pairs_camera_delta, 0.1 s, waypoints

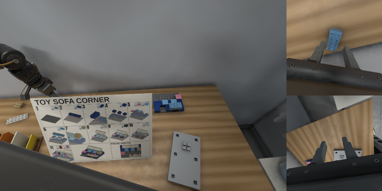R 443 99 433, 0 62 79, -4 79 -61, 42. L -483 7 747, 6 53 85, -90 -35 28, 48. Base. Head 15 52. Camera 644, 0 -62 -79

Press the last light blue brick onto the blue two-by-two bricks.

R: position x=+0 y=+0 z=+0 rotation rx=-0.1 ry=+0.0 rz=+0.3 | L: position x=+0 y=+0 z=+1 rotation rx=+0.2 ry=+0.0 rz=+0.2 | base forward=+0 left=+0 turn_left=+0.0
